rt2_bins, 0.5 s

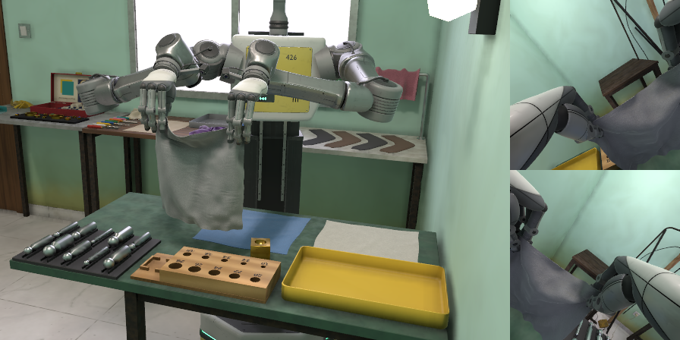R 646 -311 1076, 30 -6 -95, 93 -19 31, 0, tips 17 43 135, 26 55 136, 6 51 135, -11 51 132. L 702 -133 1066, 28 -11 -95, -93 22 -30, 0, tips 17 -44 135, 25 -54 136, 6 -52 136, -11 -51 132. Base. Camera 1780 -116 1303, -96 3 -28, 2 100 2

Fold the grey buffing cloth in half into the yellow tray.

0 129 129 126 129 128 122 255 128 128 128 128 128 128 128 128 128 128 128 128 130 128 132 134 125 128 255 128 128 128 128 128 128 128 128 128 128 128 128 128 128 128
